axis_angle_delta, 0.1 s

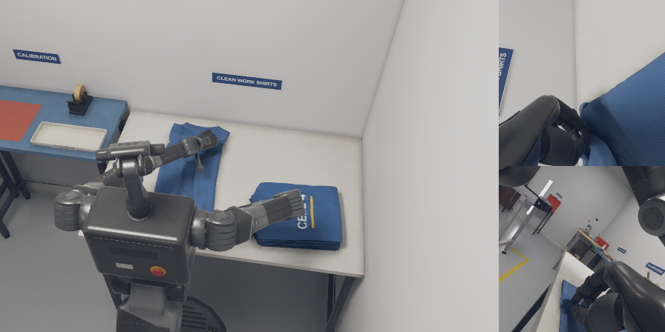R 226 24 825, 1 53 -84, 1 84 53, 0, tips 17 41 123, 23 56 126, 4 56 126, -13 50 122, -28 52 109. L 702 -45 843, 60 27 -75, -52 84 -11, 0, tips 17 -47 122, 21 -59 126, 4 -54 124, -12 -52 122, -28 -54 109. Base. Camera -762 -369 2444, 65 6 -76, 13 -99 4

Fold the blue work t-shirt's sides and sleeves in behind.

right position: 0.0 -0.5 0.0; rotation: -0.84 0.45 0.30 0.1; gripper: 1.0; thumb: -0.2 -0.6 0.1; index: -0.2 0.3 -0.1; middle: 0.0 0.4 -0.1; ring: 0.0 0.8 0.0; little: -0.1 0.9 0.0
left position: 0.0 -0.1 0.1; rotation: 0.15 0.43 0.89 0.1; gripper: 1.0; thumb: -0.2 1.3 0.3; index: 0.0 0.0 -0.1; middle: 0.0 -0.6 0.1; ring: 0.0 -0.7 0.0; little: 0.0 -0.9 0.0
base: 0.0 0.0 0.0
